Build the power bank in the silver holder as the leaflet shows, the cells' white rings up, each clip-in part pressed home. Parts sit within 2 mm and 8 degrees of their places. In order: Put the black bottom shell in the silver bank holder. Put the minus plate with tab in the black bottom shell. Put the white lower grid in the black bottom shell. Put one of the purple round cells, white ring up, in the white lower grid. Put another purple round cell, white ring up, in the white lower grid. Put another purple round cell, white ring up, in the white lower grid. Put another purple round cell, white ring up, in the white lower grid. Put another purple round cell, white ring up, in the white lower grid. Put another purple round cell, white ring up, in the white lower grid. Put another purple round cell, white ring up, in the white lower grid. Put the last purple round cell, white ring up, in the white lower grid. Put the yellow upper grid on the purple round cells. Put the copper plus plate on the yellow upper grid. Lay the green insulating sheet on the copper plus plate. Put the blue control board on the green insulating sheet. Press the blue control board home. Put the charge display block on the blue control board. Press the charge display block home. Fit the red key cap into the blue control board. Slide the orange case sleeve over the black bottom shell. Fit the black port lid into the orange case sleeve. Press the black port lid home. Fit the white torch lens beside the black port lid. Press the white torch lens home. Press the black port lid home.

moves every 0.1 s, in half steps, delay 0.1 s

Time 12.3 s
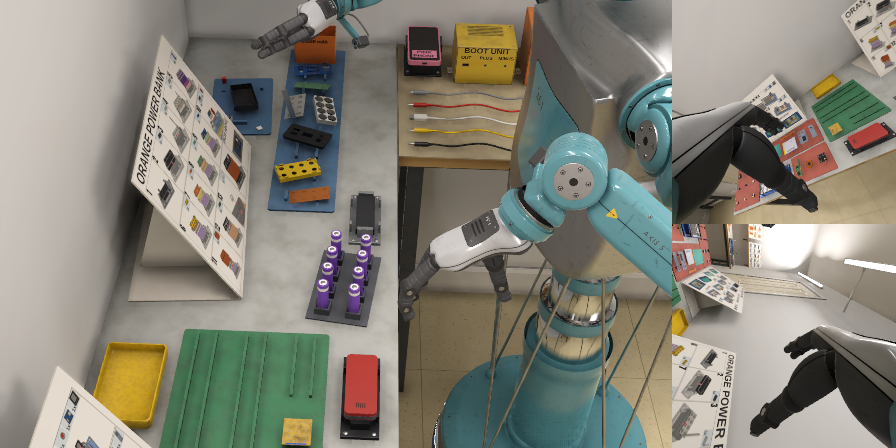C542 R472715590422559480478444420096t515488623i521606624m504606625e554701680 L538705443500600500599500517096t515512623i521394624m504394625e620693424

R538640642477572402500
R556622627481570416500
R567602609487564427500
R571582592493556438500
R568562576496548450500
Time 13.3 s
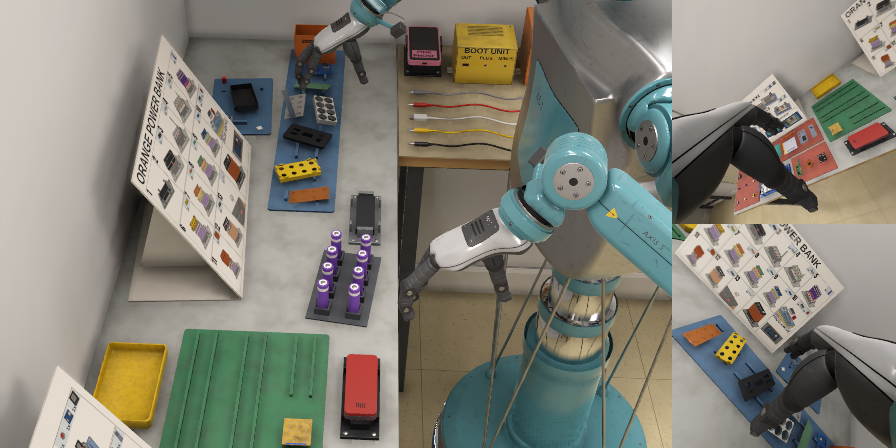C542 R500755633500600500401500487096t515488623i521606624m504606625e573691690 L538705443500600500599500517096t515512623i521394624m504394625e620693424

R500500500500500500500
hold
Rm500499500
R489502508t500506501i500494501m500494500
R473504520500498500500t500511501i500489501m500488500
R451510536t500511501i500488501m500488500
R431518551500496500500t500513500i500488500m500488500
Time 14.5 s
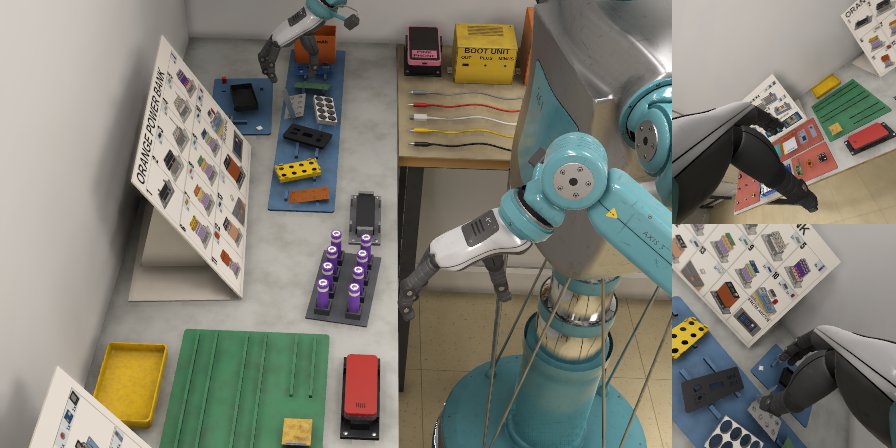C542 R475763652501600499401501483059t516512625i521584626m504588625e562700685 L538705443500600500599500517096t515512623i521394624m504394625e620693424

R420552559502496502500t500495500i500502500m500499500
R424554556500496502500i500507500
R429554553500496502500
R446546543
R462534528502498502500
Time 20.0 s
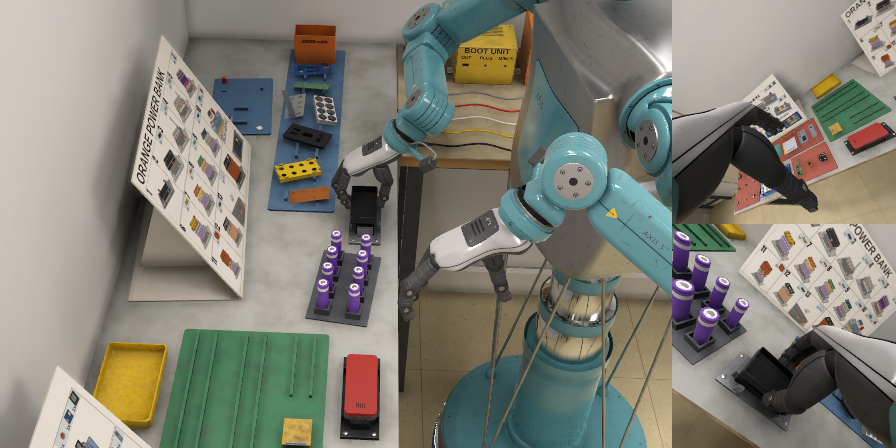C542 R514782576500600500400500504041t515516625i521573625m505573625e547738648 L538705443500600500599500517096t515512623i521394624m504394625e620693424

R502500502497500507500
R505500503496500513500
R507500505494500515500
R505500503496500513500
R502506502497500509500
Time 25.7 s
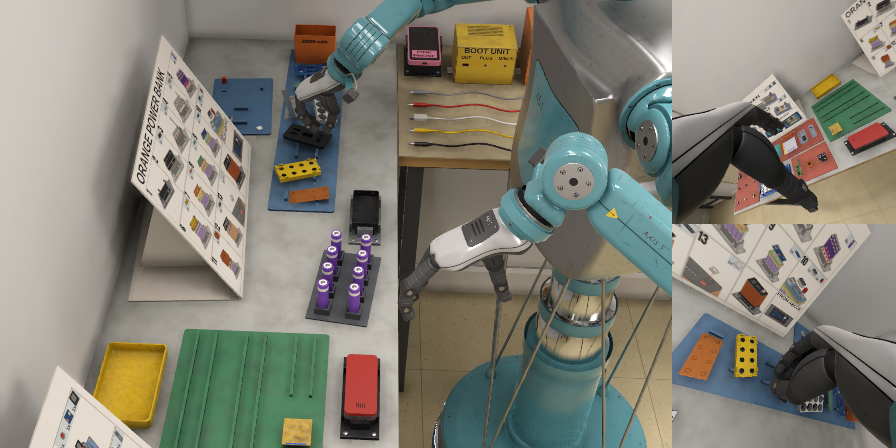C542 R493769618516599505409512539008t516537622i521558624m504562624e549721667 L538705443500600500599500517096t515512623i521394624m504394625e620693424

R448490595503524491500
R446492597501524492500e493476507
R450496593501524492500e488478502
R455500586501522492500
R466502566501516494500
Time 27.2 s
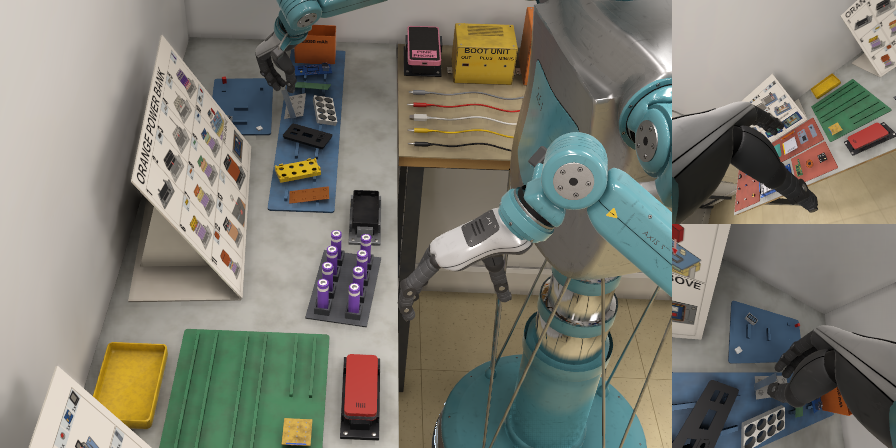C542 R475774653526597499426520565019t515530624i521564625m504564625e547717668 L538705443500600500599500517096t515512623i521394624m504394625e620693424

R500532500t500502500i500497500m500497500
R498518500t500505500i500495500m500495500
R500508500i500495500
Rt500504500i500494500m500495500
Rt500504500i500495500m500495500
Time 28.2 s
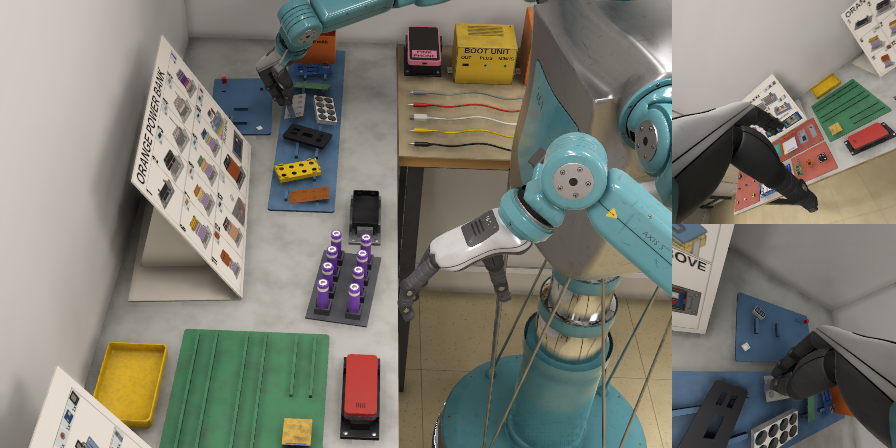C542 R475780653526597499426520565000t515539624i521552626m504552626e547719668 L538705443500600500599500517096t515512623i521394624m504394625e620693424

Rt500501500i500498499
Rt500505498i500495498m500498499
Rt501507498i500494498m500497499
R500498500i500494498
R500486500i499493498
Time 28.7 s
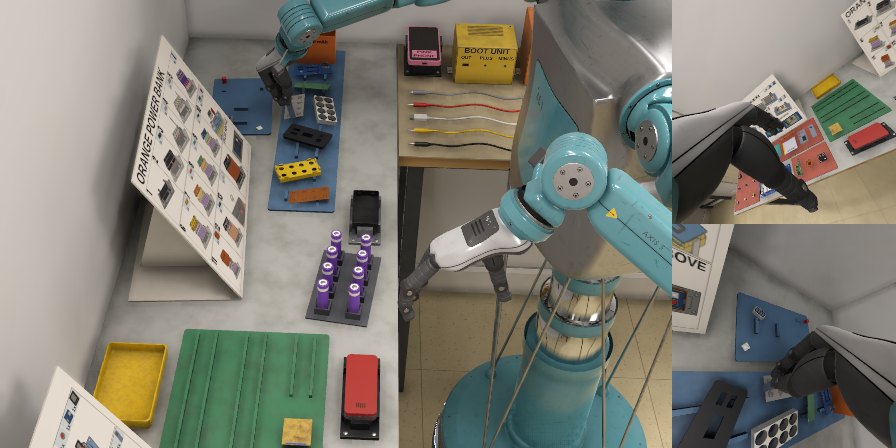C542 R475780653526597499426520565000t515541624i522550626m504550625e547719668 L538705443500600500599500517096t515512623i521394624m504394625e620693424

R500474498500498500500
R505470493500490502500m500498499
R510470484500480502500
R513478478500472502500
R516486473498464502500
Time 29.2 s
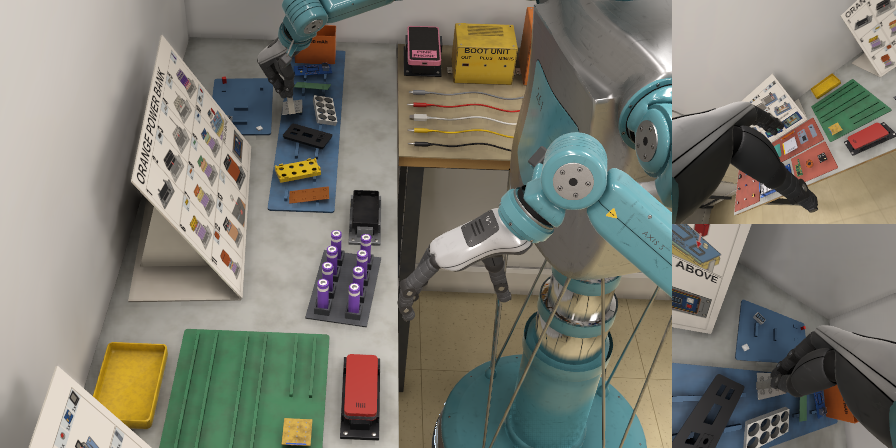C542 R477773650524597503418519555000t515541624i521550625m504550625e549716671 L538705443500600500599500517096t515512623i521394624m504394625e620693424

R518492473498462502500
R520492471498462502500
R519494469498462502500
R518496471498462502500
R518496471498462502500
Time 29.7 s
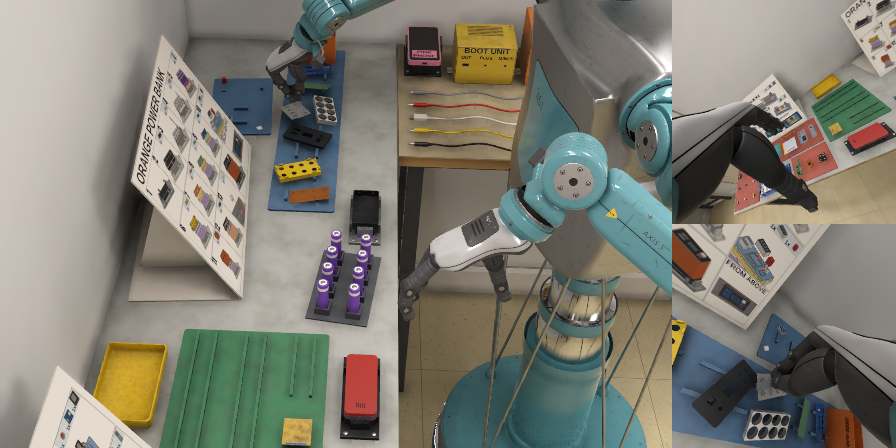C542 R481771643519598509404517523000t515541625i521550625m504550625e555714676 L538705443500600500599500517096t515512623i521394624m504394625e620693424

R518496473498460502500e515482516
R520498473498460502500
R518496471496462503500
R520498471496462501500
R518496471498462500500
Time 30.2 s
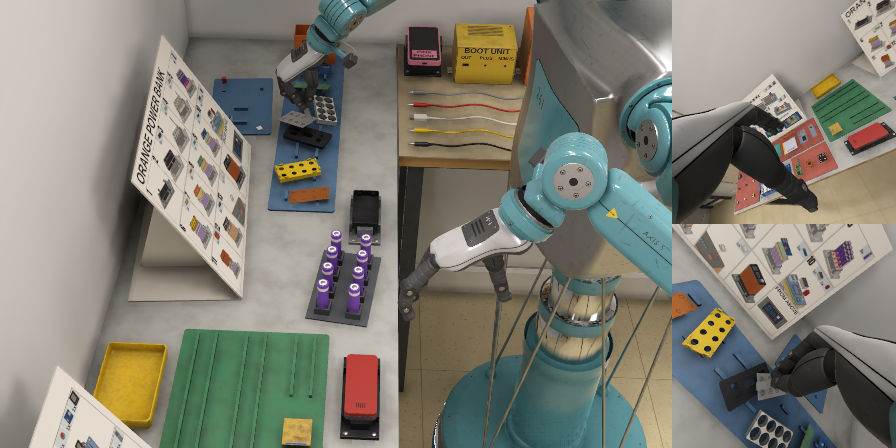C542 R486770635513598514402514487000t515541625i521550625m504550625e558710680 L538705443500600500599500517096t515512623i521394624m504394625e620693424

R518496473498462500500
R518496473496462503500
R520496473496462503500
R520498473496462501500
R518498471496460501500
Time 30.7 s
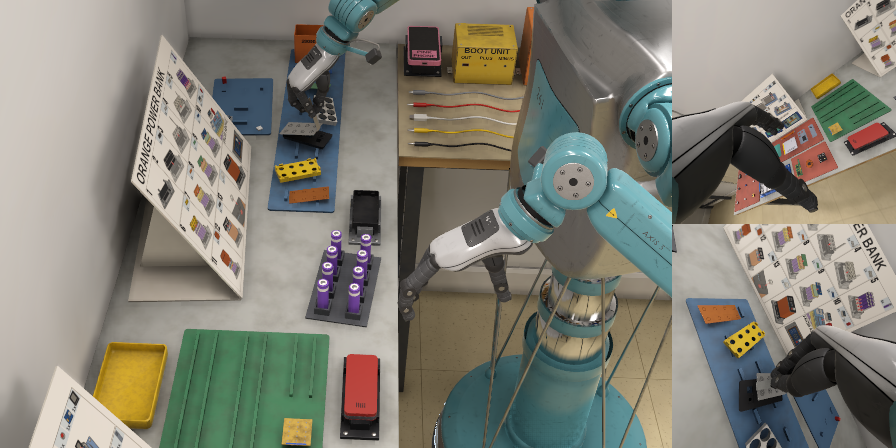C542 R491769628506599515413512453000t515541625i521550625m504550625e561708682 L538705443500600500599500517096t515512623i521394624m504394625e620693424

R518496471496460501500
R518496473496462501500
R518496475498462498500
R518496473498462498500
R518498473496462501500
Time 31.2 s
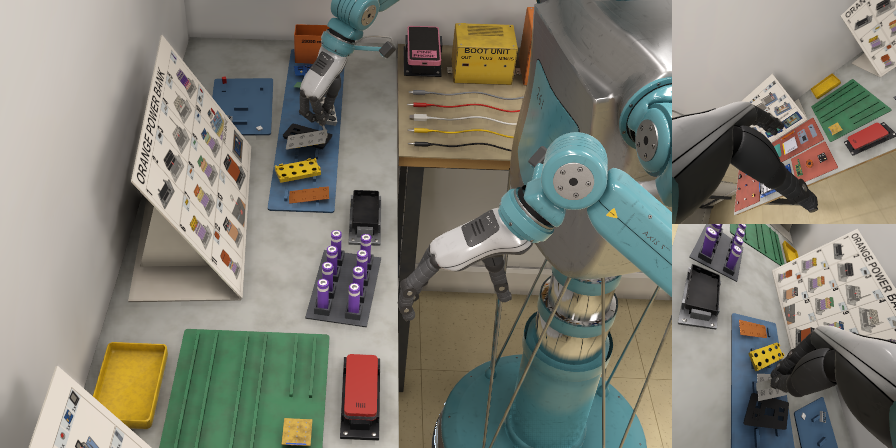C542 R495768620501599513435511425000t515541625i521550625m504550625e561707682 L538705443500600500599500517096t515512623i521394624m504394625e620693424

R518498473496462501500
R518496473496460499500
R518496471496460499500
R518496471498462498500
R518498473498462498500
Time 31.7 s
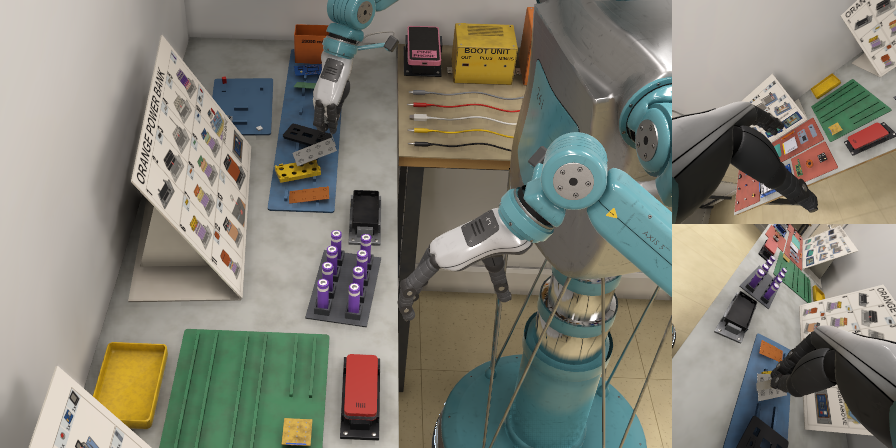C542 R500767613497599510462508408000t515541625i521550625m504550625e559708681 L538705443500600500599500517096t515512623i521394624m504394625e620693424

R518498473498462498500
R516498473498462498500
R516498473498460498500
R518500473497460496500
R518500473497462496500
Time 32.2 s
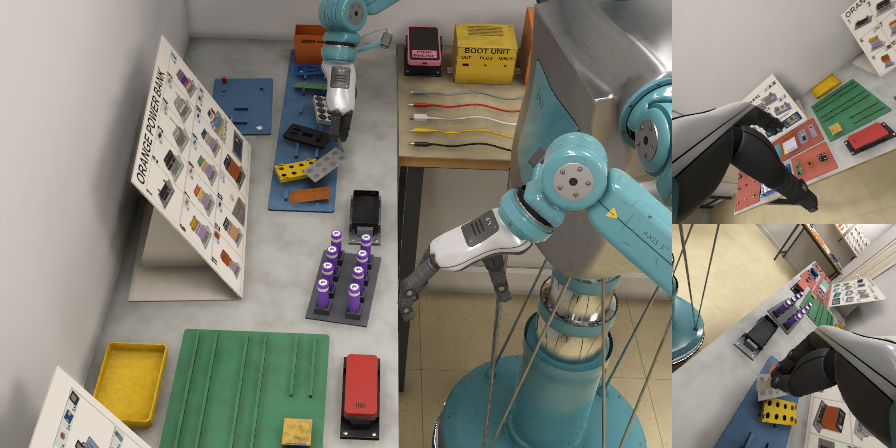C542 R505767605495600506501506400000t515541625i521550625m504550625e554712676 L538705443500600500599500517096t515512623i521394624m504394625e620693424

R518500473497462496500e477508479
R518500473498462498500
R518502473498462498500
R516502473497462496500
R516502473499462496500
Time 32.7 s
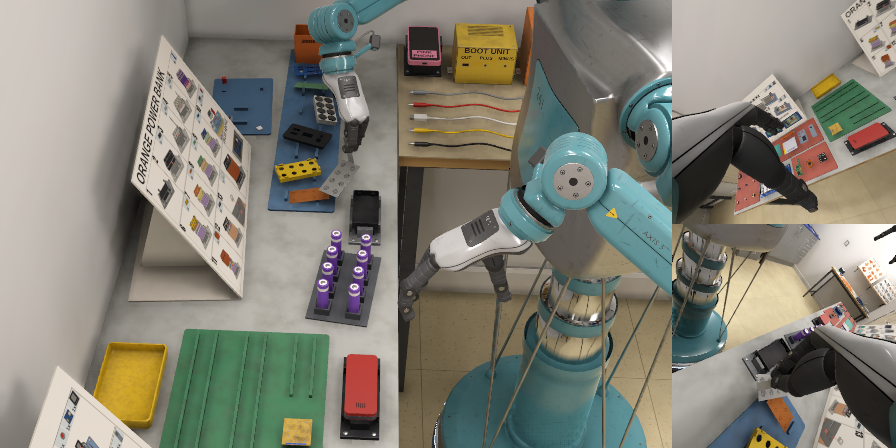C542 R510767598496600502536503407000t515541625i521550625m504550625e548716670 L538705443500600500599500517096t515512623i521394624m504394625e620693424

R516502471499462496500
R518502471499460496500m500498499
R516502473500462498500
R516504473500464498500
R514504476499466496500
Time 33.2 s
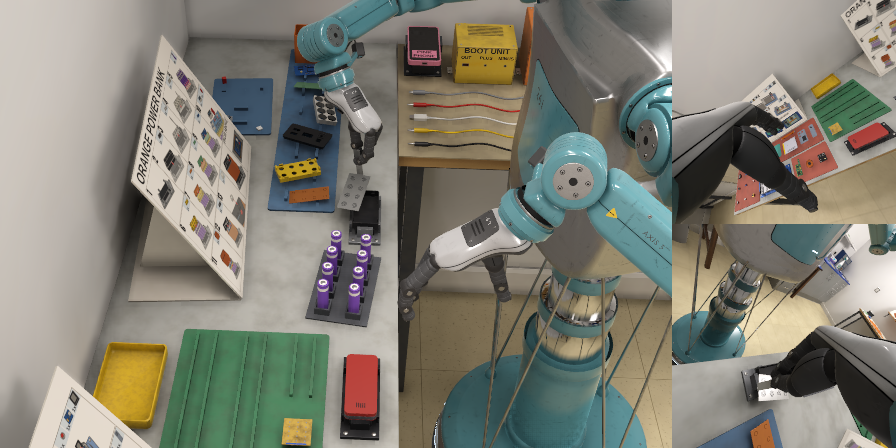C542 R514768590499600500566501425000t515541625i521550625m504549625e541719660 L538705443500600500599500517096t515512623i521394624m504394625e620693424

R511502482500472498500
R508500489500482498500
R505500493
R502500498500498500500
hold
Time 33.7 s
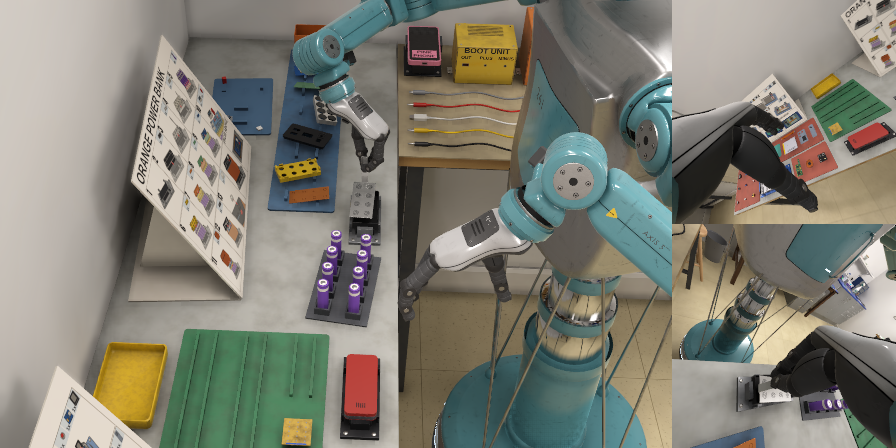C542 R516768587500600500576500436000t515541625i521550625m504549625e538720655 L538705443500600500599500517096t515512623i521394624m504394625e620693424

hold
R500504502494498501500
R503508504486496504500
R505512505479494505500
R507516507475492506500
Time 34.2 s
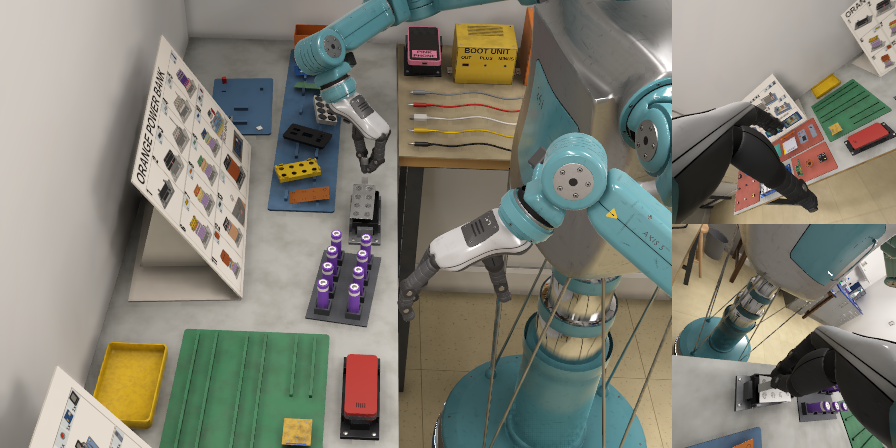C542 R516770588498600491578496438000t515541625i521550625m504549625e541721658 L538705443500600500599500517096t515512623i521394624m504394625e620693424

R509516507476492512500
R511514508478496517500
R509510509484500517500
R507508505492500511500
R504510501497500507500
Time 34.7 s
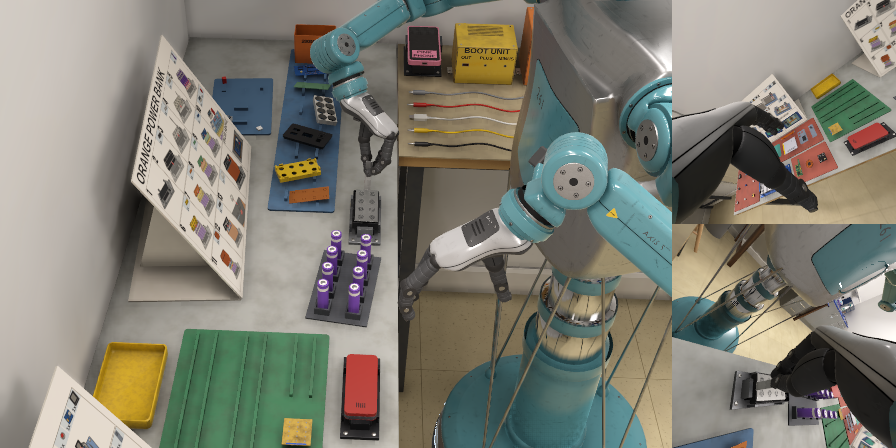C542 R518773589486596474581496441000t515541625i521550625m504549625e548722666 L538705443500600500599500517096t515512623i521394624m504394625e620693424

R502514500
R501510504
hold
R500500498508500499500e489492496
R499500492514500500500
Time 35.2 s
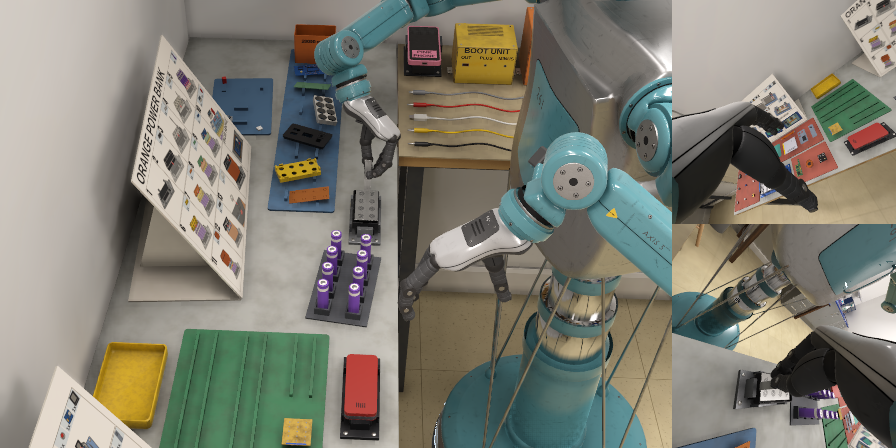C542 R519775589485596476581497441000t515541625i521550625m504549625e548722666 L538705443500600500599500517096t515512623i521394624m504394625e620693424

R501498494
R502500498504500497500
R496502501502500488500
R488502500501500478500
R490504500499500482500
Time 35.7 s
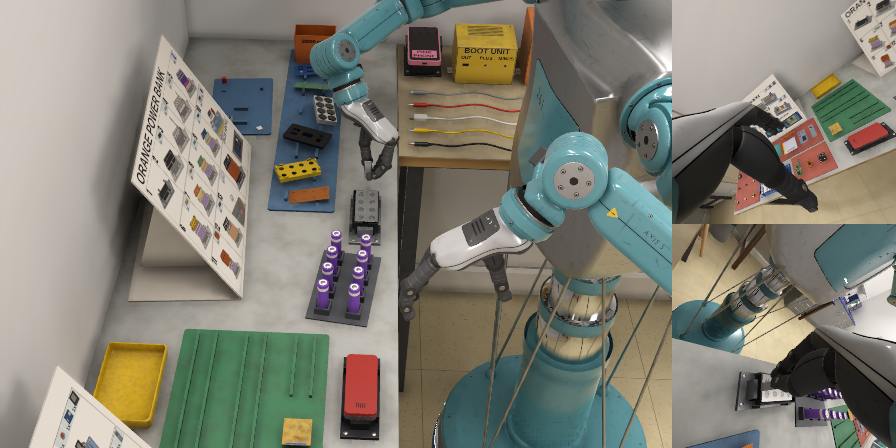C542 R518775589494598481581494441000t515541625i521550625m504549625e545723662 L538705443500600500599500517096t515512623i521394624m504394625e620693424

R494504499
R498504500
hold
hold
hold
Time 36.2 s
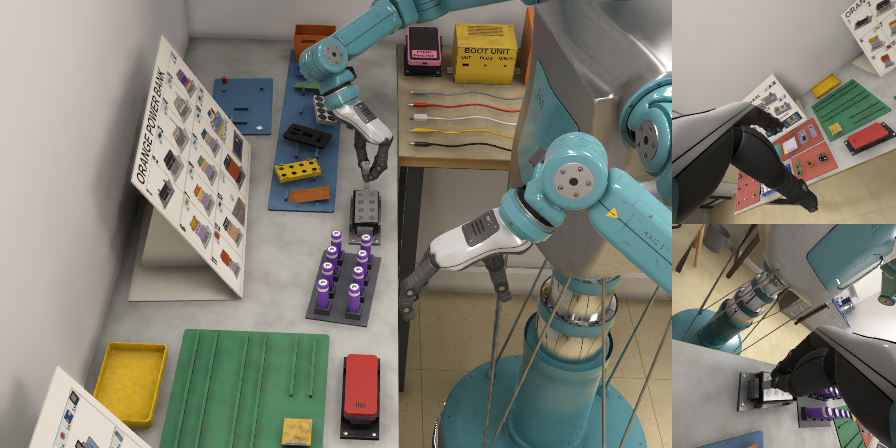C542 R517775589497598480580491441000t515541625i521550625m504549625e544723660 L538705443500600500599500517096t515512623i521394624m504394625e620693424

R500486500
R500472500
R500466500
R500470500
R500482500
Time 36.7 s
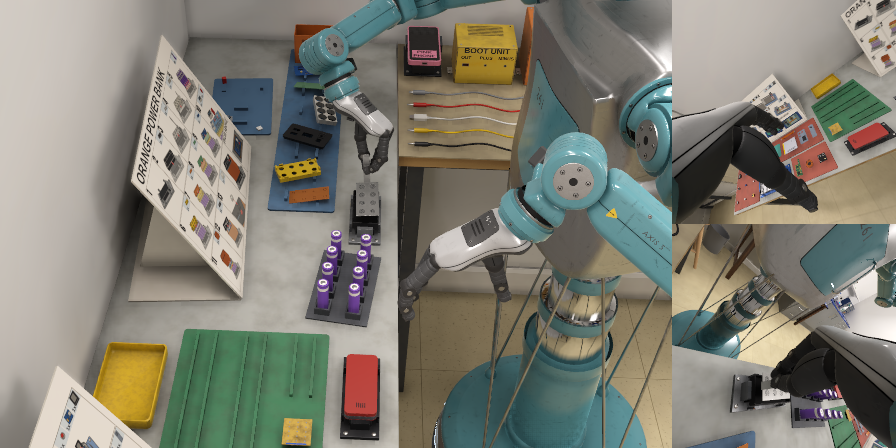C542 R517769588496598480580491441000t515541625i521550625m504549625e543721661 L538705443500600500599500517096t515512623i521394624m504394625e620693424

hold
hold
R502508502493500505500
R504516501487500510500
R507524503482502517500
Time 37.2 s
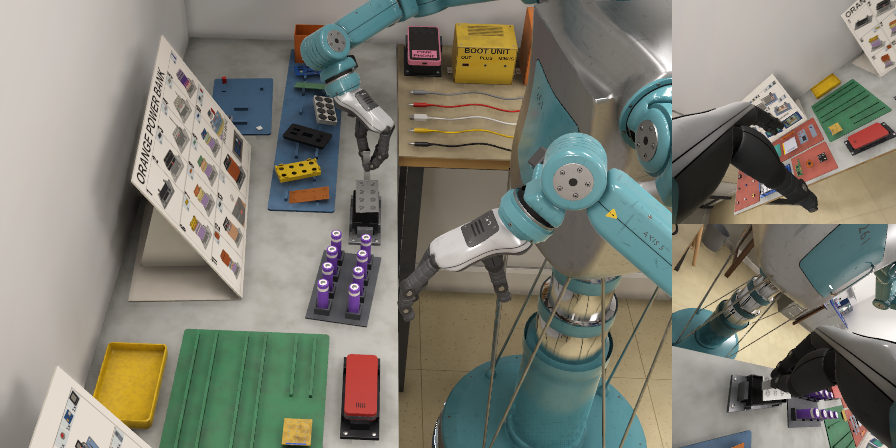C542 R518770588493597476581491442000t515541625i521550625m504549625e545722663 L538705443500600500599500517096t515512623i521394624m504394625e620693424

R507528505479504519500
R507524505480502517500
R505516503486502514500
R502510502
hold
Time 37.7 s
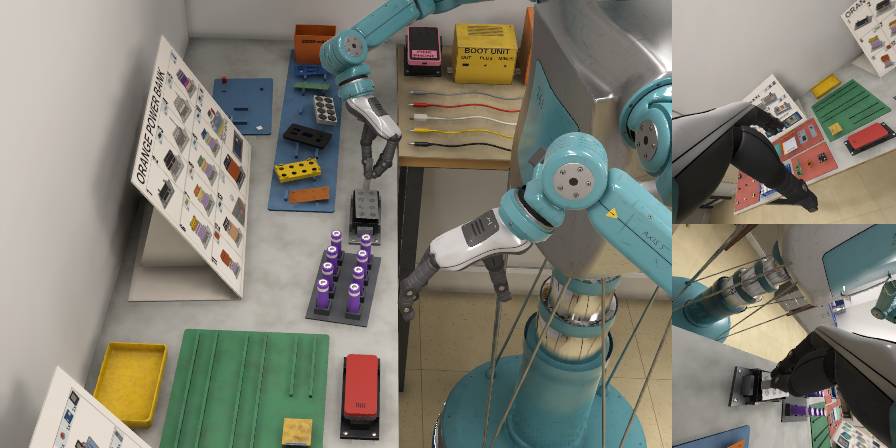C542 R518775589480591464580494441000t515541625i521550625m504549625e553723670 L538705443500600500599500517096t515512623i521394624m504394625e620693424

hold
R500504502492504501500
R500510502486510504500
R500514502490508504500
R502512500
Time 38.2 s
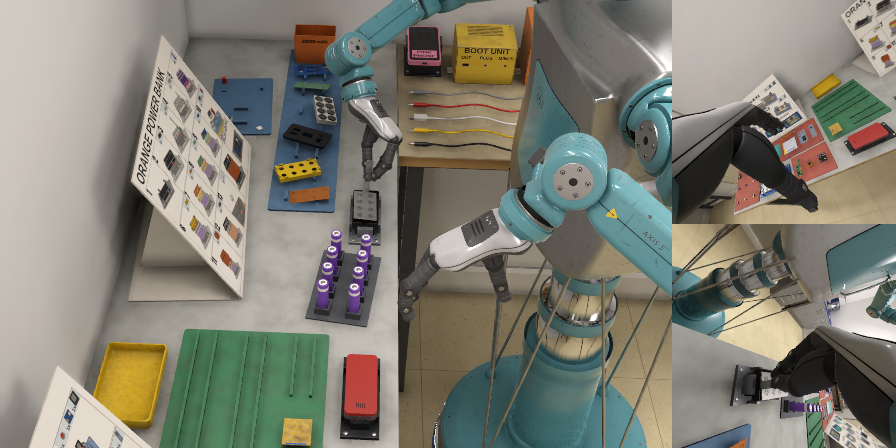C542 R518777589476588459578492438000t515541625i521550625m504549625e556723671 L538705443500600500599500517096t515512623i521394624m504394625e620693424

hold
R500502500
hold
hold
R498500502502502498500
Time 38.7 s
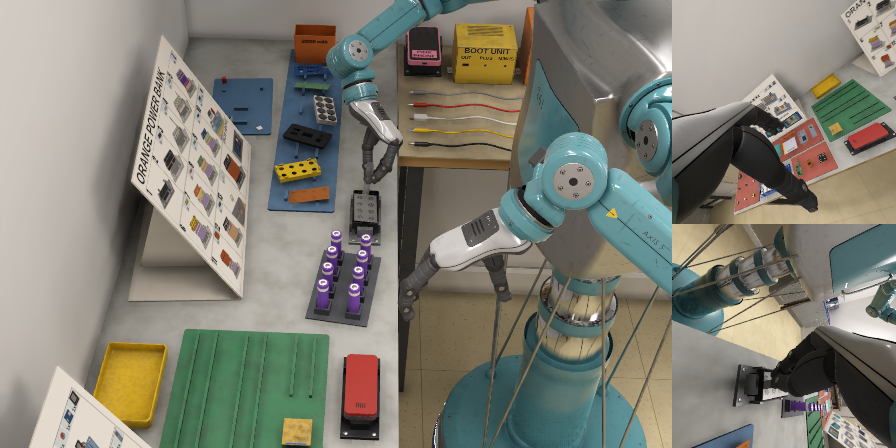C542 R518778589476588459578492437000t515541625i521550625m504549625e556724671 L538705443500600500599500517096t515512623i521394624m504394625e620693424

R499500504503502495500
R498500500511500494500
R499498494517500495500
R501498494514500498500
hold
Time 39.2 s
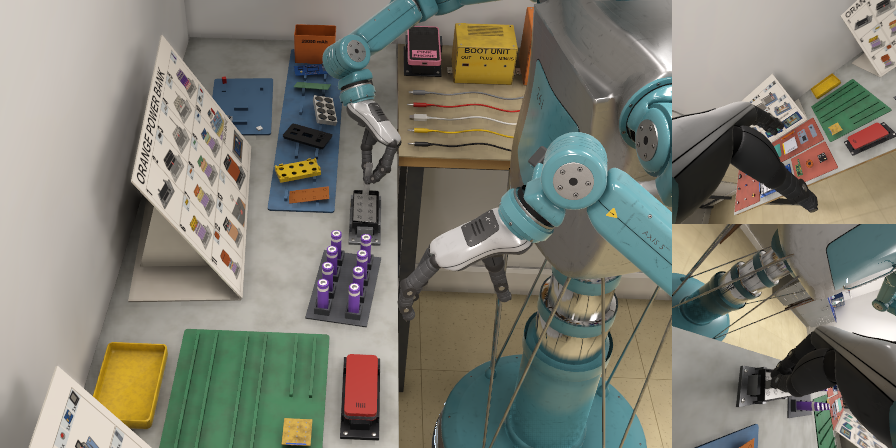C542 R518778589479592468577495436000t515541625i521550625m504549625e553724669 L538705443500600500599500517096t515512623i521394624m504394625e620693424

R498502500501500492500
R494502499500500486500
R493502497
R496504499499500496500
hold
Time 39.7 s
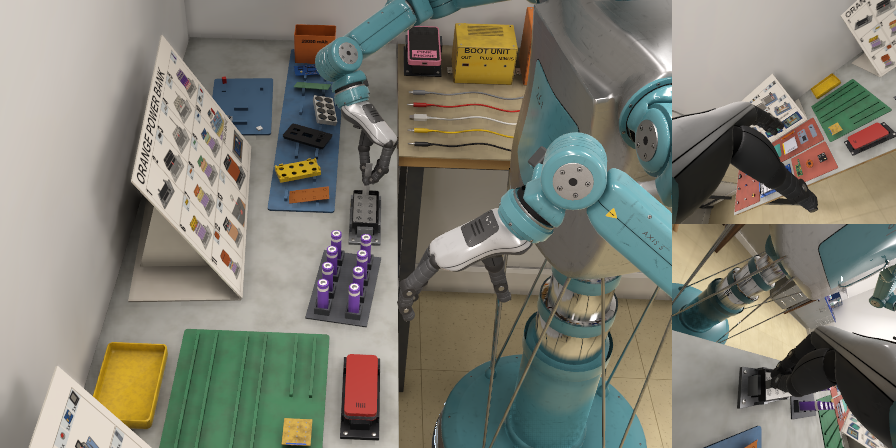C542 R517778589485594468576490436000t515541625i521550625m504549625e552724667 L538705443500600500599500517096t515512623i521394624m504394625e620693424

hold
Rt500505498i500495498
hold
hold
R500500502494500503500t500504499m500499500
R501498504491500505500
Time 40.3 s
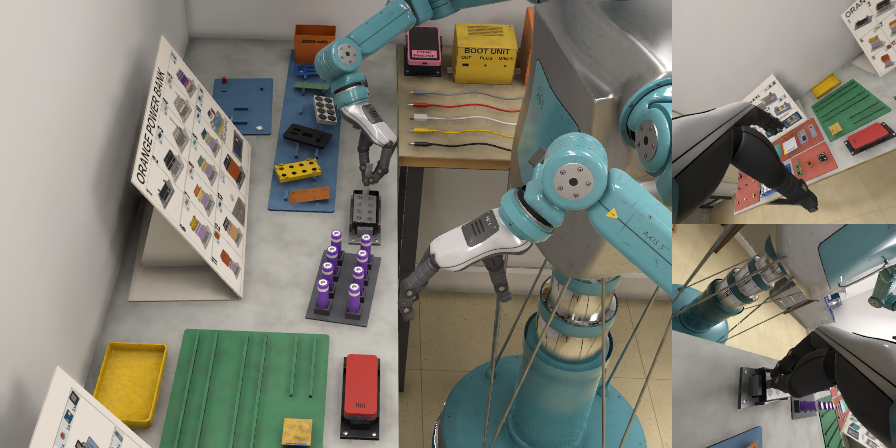C542 R517778589485593467576490436000t515541624i522549625m504549625e552725667 L538705443500600500599500517096t515512623i521394624m504394625e620693424

R503498506492500503500
hold
hold
R500500500
hold
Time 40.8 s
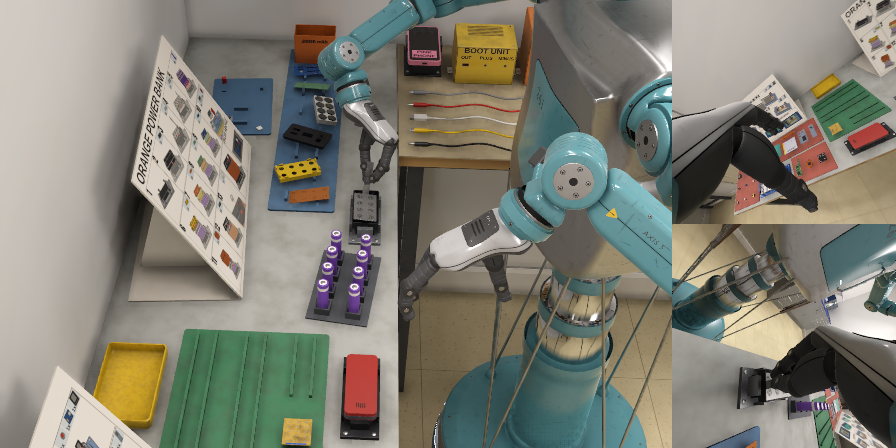C542 R518778589484592463577488437000t515540625i522549625m504549625e554725669 L538705443500600500599500517096t515512623i521394624m504394625e620693424

hold
R500500502
R500500502498500498500
R500500502500500498500
R500500500504500497500
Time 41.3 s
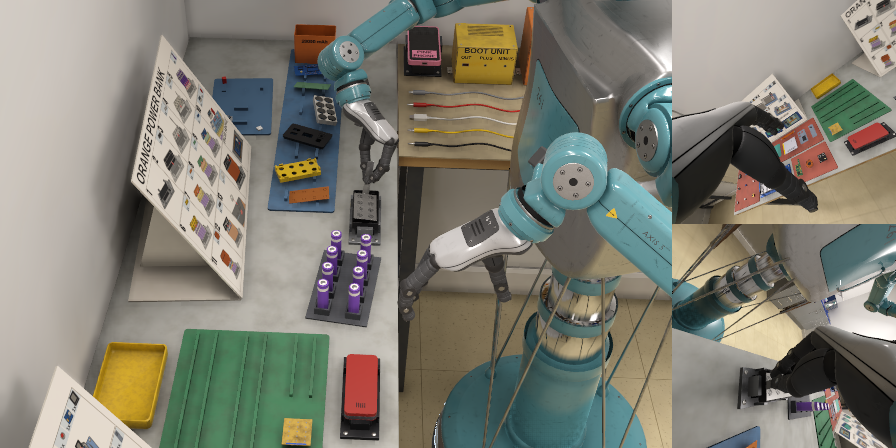C542 R518778590484591463577488437000t515540625i522549625m504549625e554725669 L538705443500600500599500517096t515512623i521394624m504394625e620693424

R499500496507500495500
R497500494511500494500
R495500495513500492500
R493500495513500490500t501505498
R495504497
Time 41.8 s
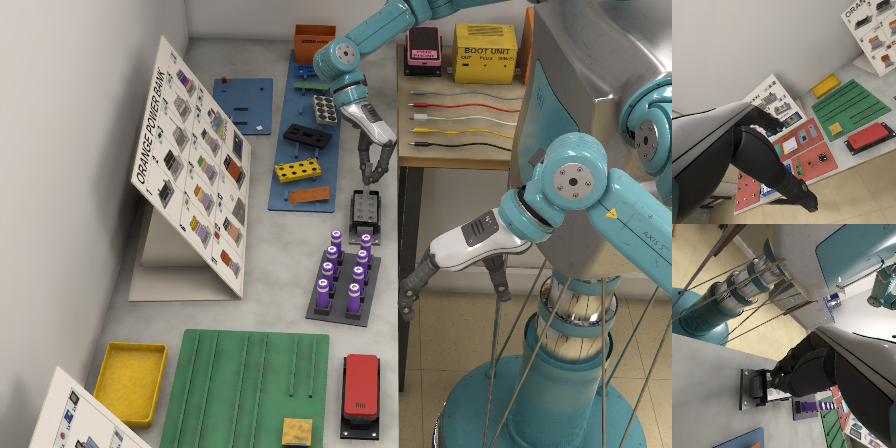C542 R517778589490595471576488436000t515540625i522549625m504549625e550725665 L538705443500600500599500517096t515512623i521394624m504394625e620693424

R497504496501500496500
R500504498499500496500
hold
Rt501506499
Ri499495498
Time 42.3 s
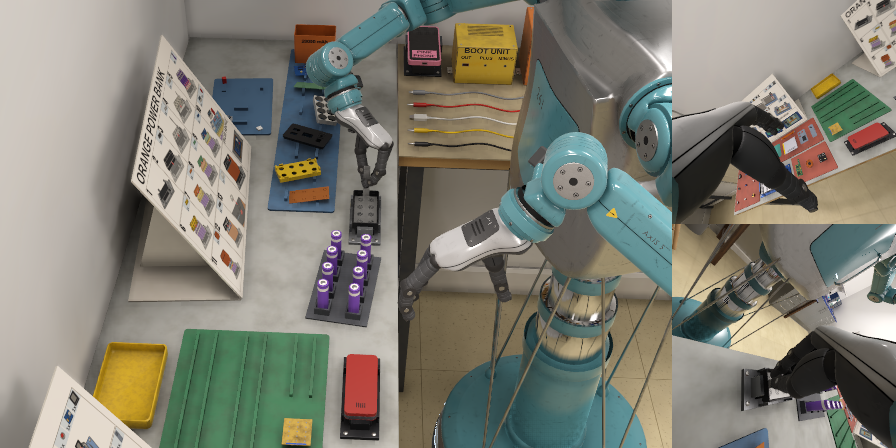C542 R517779589493596472576487436000t515540625i522549625m504549625e549726664 L538705443500600500599500517096t515512623i521394624m504394625e620693424

Rt500504499i499496499
Rt500501500i500499500
R500502500t500499500i500501500m500501500
Rt500498500m500502500e496494503
Rt500498499i500503500m500503500
Rt500498499i501505500m500503500
R500498500t501495500i501512502m500507500
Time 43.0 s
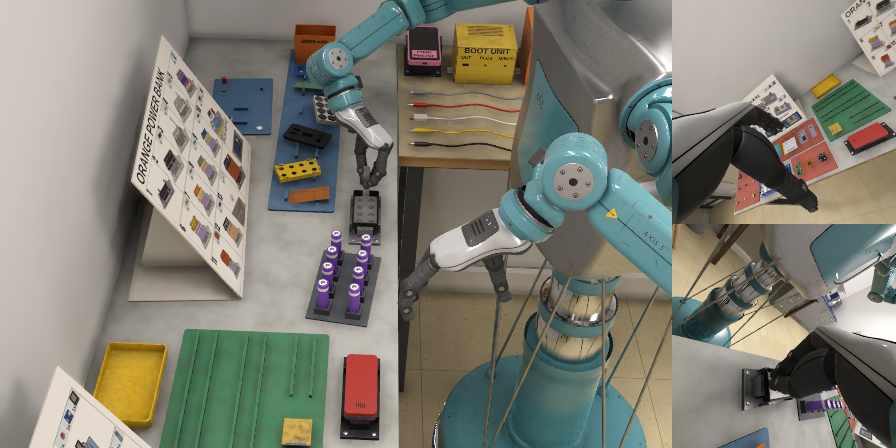C542 R517779589493596472576487436000t514537625i521549625m504551625e548725664 L538705443500600500599500517096t515512623i521394624m504394625e620693424

R500486500t501492500i501515501m500511500
R500476500t500494500i500515501m500510500
R500482500t500497500i499511500
Ri499503499
R500498500
